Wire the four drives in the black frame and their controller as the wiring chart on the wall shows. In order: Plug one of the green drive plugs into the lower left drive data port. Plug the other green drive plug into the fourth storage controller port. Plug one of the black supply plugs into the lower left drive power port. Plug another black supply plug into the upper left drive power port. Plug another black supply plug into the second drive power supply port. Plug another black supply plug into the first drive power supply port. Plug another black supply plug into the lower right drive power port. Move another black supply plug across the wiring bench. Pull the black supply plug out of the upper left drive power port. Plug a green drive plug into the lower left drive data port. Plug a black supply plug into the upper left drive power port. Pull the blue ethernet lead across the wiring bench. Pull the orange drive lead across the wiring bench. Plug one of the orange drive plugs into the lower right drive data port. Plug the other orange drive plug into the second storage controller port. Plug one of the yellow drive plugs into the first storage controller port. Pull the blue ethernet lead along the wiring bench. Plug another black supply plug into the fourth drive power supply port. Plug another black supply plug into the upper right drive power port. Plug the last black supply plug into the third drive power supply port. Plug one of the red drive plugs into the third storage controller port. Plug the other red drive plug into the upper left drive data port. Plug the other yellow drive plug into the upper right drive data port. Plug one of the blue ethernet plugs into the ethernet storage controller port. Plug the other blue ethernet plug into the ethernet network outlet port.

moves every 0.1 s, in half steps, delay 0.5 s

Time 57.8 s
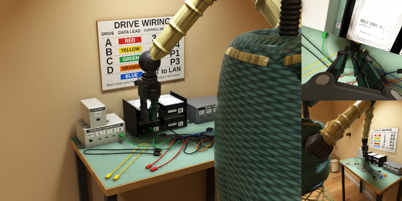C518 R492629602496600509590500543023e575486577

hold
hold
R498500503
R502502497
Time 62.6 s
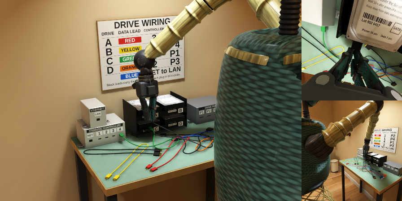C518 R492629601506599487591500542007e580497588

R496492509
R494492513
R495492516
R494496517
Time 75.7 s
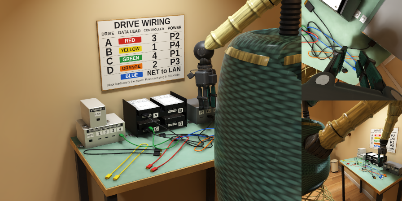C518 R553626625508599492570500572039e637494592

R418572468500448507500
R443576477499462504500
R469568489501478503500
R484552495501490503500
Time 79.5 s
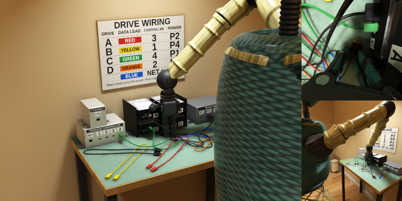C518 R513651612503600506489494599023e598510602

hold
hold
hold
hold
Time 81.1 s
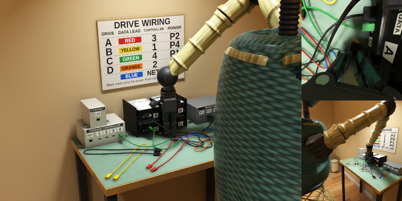C518 R513646611503600506489494599023e600506600

R586500537496568499500e560486489
R585502539497568501500e561488487
R585504539497568501500e555490488
R582512542497568501500e549494491
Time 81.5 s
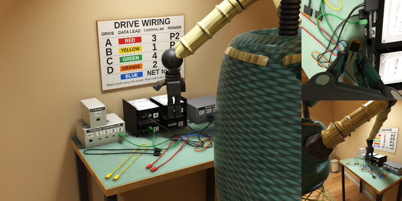C518 R520628610503600506503494600023e612496594

R575534546499566502500e533504500
R565554547499558502500e516516508
R544560538500542500500e499522516
R521556526500524500500
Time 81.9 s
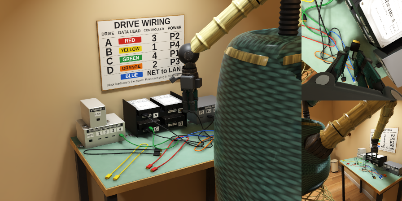C518 R538626617503600501549497587023e626492591

R508542517503512499500
R502530508
R499512502500502500500
hold
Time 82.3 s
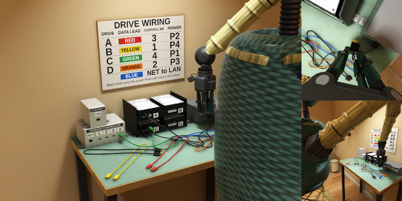C518 R555633626501600498584500554023e634493591

R500500500
hold
hold
hold
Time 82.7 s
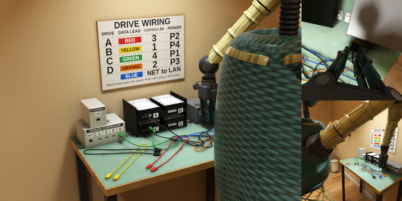C518 R558643631501600498590500543023e631497595

hold
hold
hold
R498498503
R497496508
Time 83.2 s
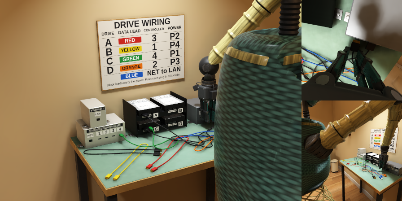C518 R558644631501600498590500543023e631498595

R497498508
R497502505
R495504504
R495504504
R497502505
R497502508
R495500511
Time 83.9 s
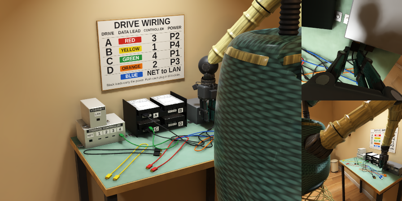C518 R558643632501600498591500543023e631498596

R491500513
R490500515
R491500518
R491498518
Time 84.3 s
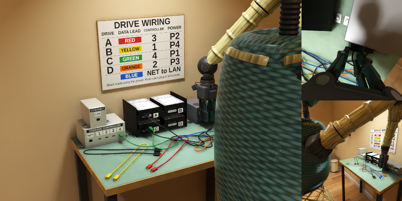C518 R557644633501600498590500543023e630499596

hold
hold
hold
R498500503e503494495
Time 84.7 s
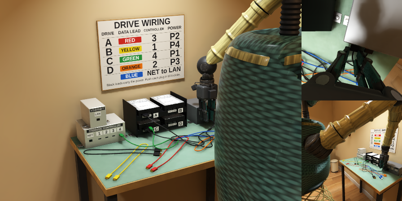C518 R557644633502600496590500543023e630500597

R502502494e504490493
Re503492495
R502500494
R499500497500500500500
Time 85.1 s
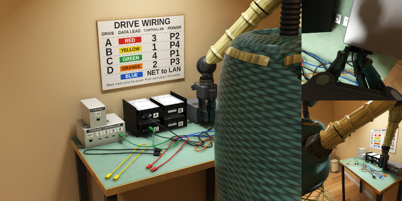C518 R557644634502600496590500543023e630500597

hold
hold
hold
R501498498
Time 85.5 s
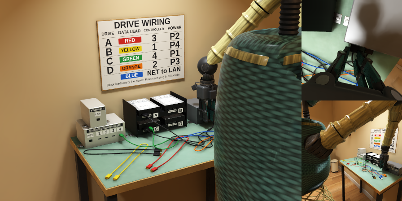C518 R557644633501600498590500543023e630499596

R503498499
R502498501
R499500502
R496500502
R495500504
R497498505
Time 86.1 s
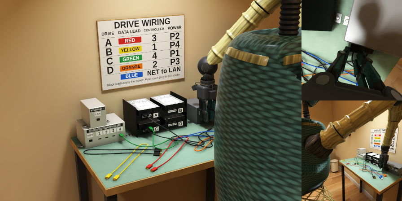C518 R557644633501600498590500543023e630499596

R496498507
R495498508
R495496508
hold
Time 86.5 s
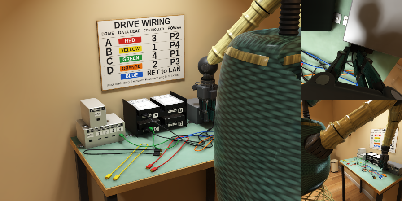C518 R557644633501600498590500543023e630499596

R496498509
hold
hold
R499500502
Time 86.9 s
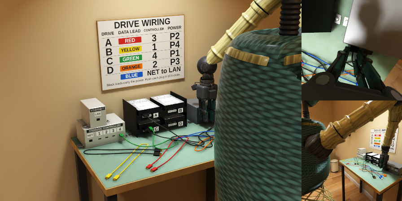C518 R557644634502600497590500543023e630500597

R502500494
hold
R502498497
hold
R499500502
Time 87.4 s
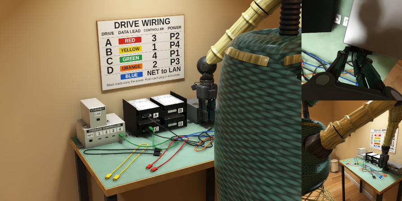C518 R557644634502600497590500543023e630500597

R498500503
R497500505e505504503
R497500505e505506503
R496498507
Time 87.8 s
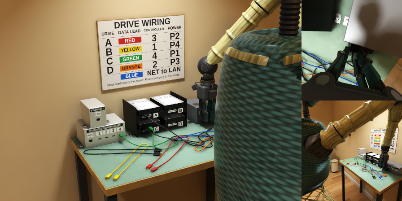C518 R557644633501600498590500543023e630499596

R495498508
R493498510
hold
hold
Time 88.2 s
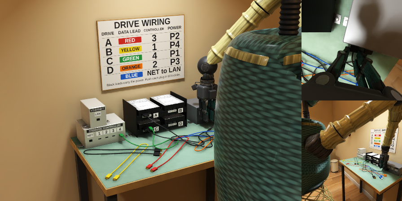C518 R557644634501600498590500543023e630499596

R499500502
R502500494
R500500493
R499500494
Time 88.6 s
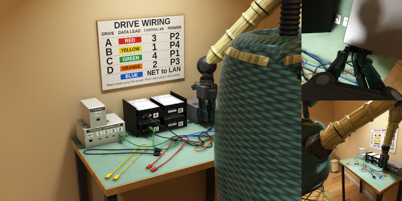C518 R557644634502600496590500543023e630500597

hold
R499500502
R498500503
R498500503
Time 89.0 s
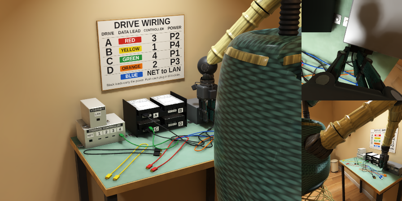C518 R557644633501600498590500543023e630499596

R497500505
R496498507
R495498508
R493498510
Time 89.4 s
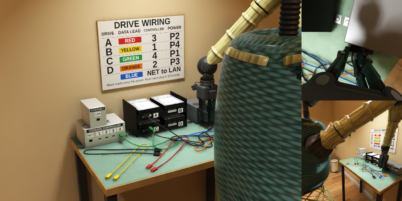C518 R557644633501600498590500543023e630499596

hold
hold
R499500502
R502500494
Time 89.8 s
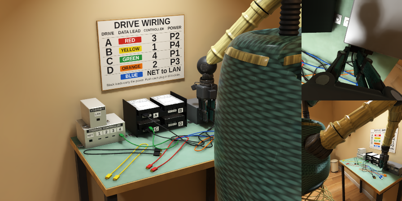C518 R557644633502600497590500543023e630500596

R503500495
R504500498
hold
R502500501
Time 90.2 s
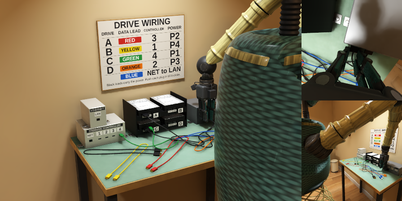C518 R557644633502600497590500543023e630500597

R498500503
R497500505
R497500505
R496500507e502506504
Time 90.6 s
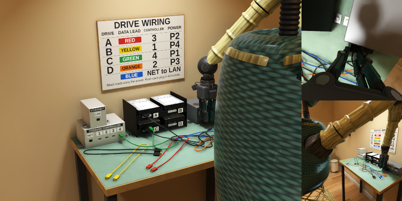C518 R557644633501600498590500543023e630499596

R496498507e502506504
R495498508e501502503
Re497500501
hold
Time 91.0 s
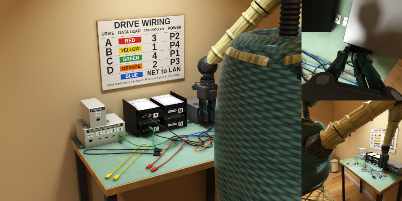C518 R557644634501600498590500543023e630499596

hold
hold
R499500502
R501500496
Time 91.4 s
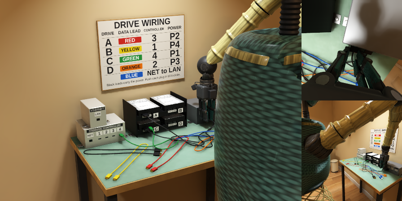C518 R557644634502600497591500543023e631500597

R502502494
hold
R501502498
R499502502
R498500503
R497500505
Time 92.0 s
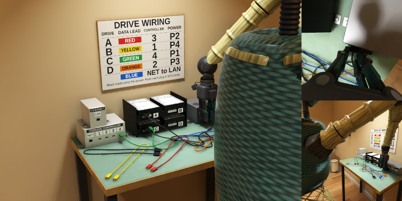C518 R557644634501600498591500543023e630499596

R496500507
R496500507
R496500509
R495500511
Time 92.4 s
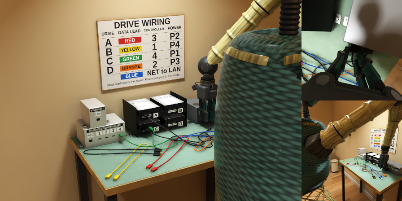C518 R557644633501600498590500543023e630499596

hold
hold
R500500500
R505500489
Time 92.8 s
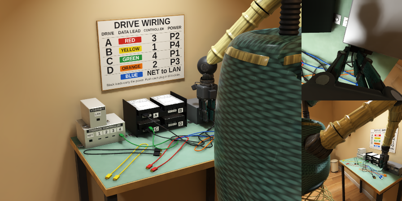C518 R557644634501600497591500542023e630500596

R508498481e508490491
R506494480e509494494
R503496488e505496496
Re502498501
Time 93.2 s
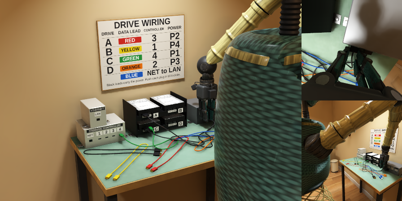C518 R557644634502600497590500543023e630500597

hold
hold
R499500502
R498500503
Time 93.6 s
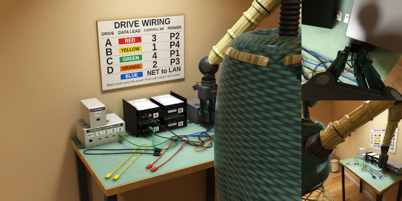C518 R558643631501600498590500543023e631498595

R498502503
hold
hold
hold
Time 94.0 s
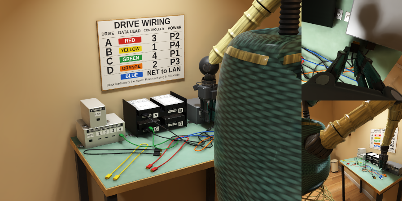C518 R558643631501600498590500543023e631498595

hold
hold
hold
hold
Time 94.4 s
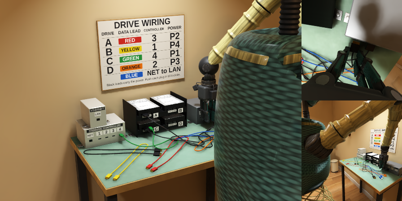C518 R558644631501600498590500543023e631498596

R497498505
R495496511
R495500508
R497504505
R495504504
R495502504
R497502505
R497502508
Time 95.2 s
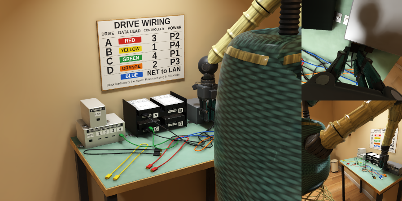C518 R558643633501600498591500543023e631498596

R495500511
R491500513
R490500515
R490500520
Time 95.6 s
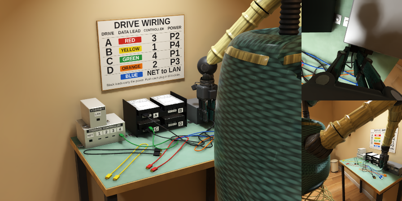C518 R557644633501600498591500542023e630499596

hold
hold
hold
hold
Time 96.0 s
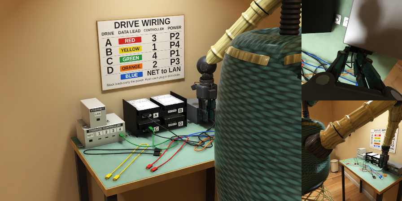C518 R557644634502600496590500543023e630500597

R496500502
R498500499503500502510
R498500499502500501506
hold
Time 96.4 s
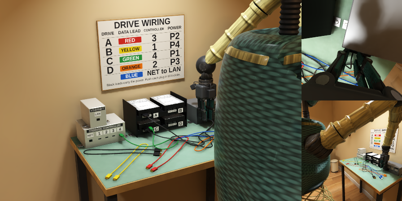C518 R556644635502600497590500543023e629500597

hold
R501498498
R501488498
R500480500e513494494
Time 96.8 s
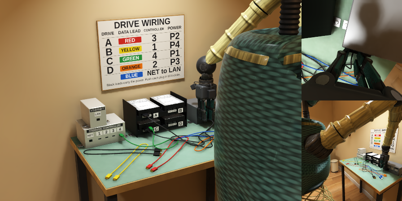C518 R556644635501600498591500542028e629500597

R498484499e510496495
Re504498498
hold
hold
R500478478500488500500
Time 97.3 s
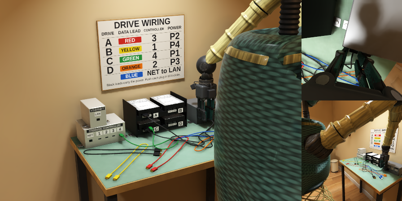C518 R556643635501600498591500543029e630499596

R497458457500474500500
R486450441500450500500e528478480
R473456432500428500503e522490488
R462472437500420500500e508500498
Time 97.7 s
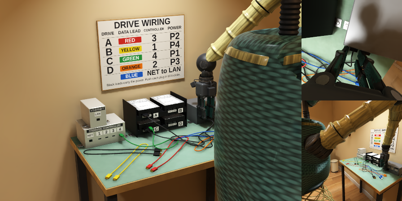C518 R556641635501600498591500542029e631499596

R457484445498418499503e496510507
R455492449499416497500e487516513
R452492452500418500500e484516513
R452494452500418500500e481516514
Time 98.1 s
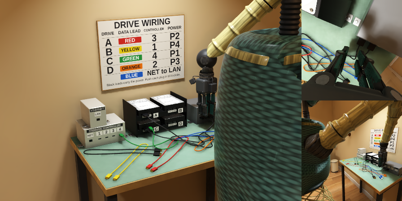C518 R555634627501600498580500560029e635495592

R451496454500418500505e477518516
R451498454498416499500e473518516
R453498455498418499500e472516513
R451500454500418500500e471516512
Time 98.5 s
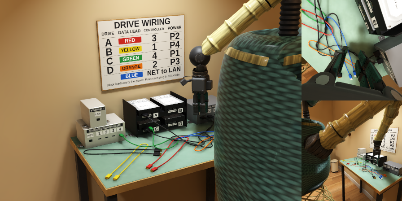C518 R546629615503600500530499595033e635495593

R450498456500418500504e470516514
R450500456500418500500e467518514
R452500457500418500503e468518513
R452502457499418502500e466518511
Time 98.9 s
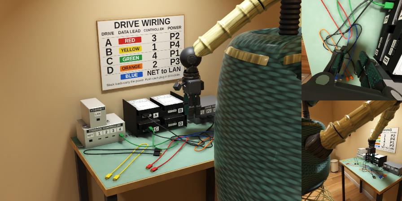C518 R536628605503600502468500595038e629499596

R451502458499418502500e465520513
R452504457500418500500e464522512
R452508457502418501504e460522510
R452510457501418503500e459526511
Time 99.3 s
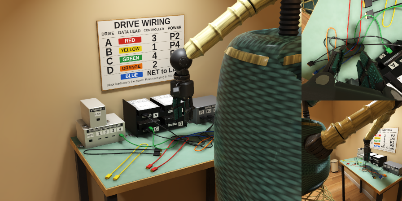C518 R525628595503600504419500558042e622502599

R452512457499418502500e461526513
R452518457500418500500e454534513
R451524458500418500504
R451532458499416502500
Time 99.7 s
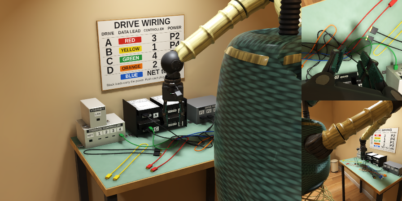C518 R514629586501600505400501500045e613506601

R455540459501420503500e450540510
R464546464501434503500e455546511
R470550473499446502500e458544509
R481544485499466502500e471534507
